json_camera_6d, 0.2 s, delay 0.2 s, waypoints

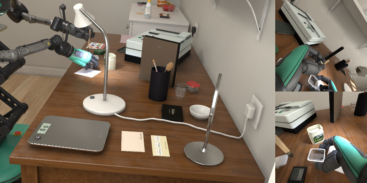R -235 -136 1510, 17 39 91, 95 18 -25, 32, tips 15 21 124, 24 67 125, 7 68 125, -10 43 56, -22 42 51. L -243 -286 1526, 49 49 -72, -85 9 -51, 0, tips 14 -41 124, 24 -53 125, 5 -53 125, -11 -43 56, -22 -42 51. Base. Camera 529, 9 -91 -41
{"right": {"position": [-0.235, -0.136, 1.510], "rotation": [0.266, -0.903, 0.337, 0.950, 0.185, -0.254], "gripper": 0.032, "thumb": [0.015, 0.021, 0.124], "index": [0.024, 0.067, 0.125], "middle": [0.007, 0.068, 0.125], "ring": [-0.010, 0.043, 0.056], "little": [-0.022, 0.042, 0.051]}, "left": {"position": [-0.243, -0.286, 1.526], "rotation": [0.182, -0.867, -0.464, -0.854, 0.095, -0.512], "gripper": 0.000, "thumb": [0.014, -0.041, 0.124], "index": [0.024, -0.053, 0.125], "middle": [0.005, -0.053, 0.125], "ring": [-0.011, -0.043, 0.056], "little": [-0.022, -0.042, 0.051]}, "base": [0.000, 0.000, 0.000]}

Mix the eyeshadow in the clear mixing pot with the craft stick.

{"right": {"position": [-0.235, -0.137, 1.510], "rotation": [0.266, -0.903, 0.337, 0.950, 0.185, -0.254], "gripper": 0.018, "thumb": [0.016, 0.042, 0.119], "index": [0.023, 0.058, 0.123], "middle": [0.006, 0.059, 0.121], "ring": [-0.010, 0.042, 0.056], "little": [-0.021, 0.042, 0.051]}, "left": {"position": [-0.244, -0.286, 1.526], "rotation": [0.176, -0.864, -0.471, -0.854, 0.104, -0.509], "gripper": 0.000, "thumb": [0.015, -0.057, 0.118], "index": [0.022, -0.046, 0.122], "middle": [0.005, -0.044, 0.120], "ring": [-0.010, -0.042, 0.056], "little": [-0.022, -0.042, 0.051]}, "base": [0.000, 0.000, 0.000]}
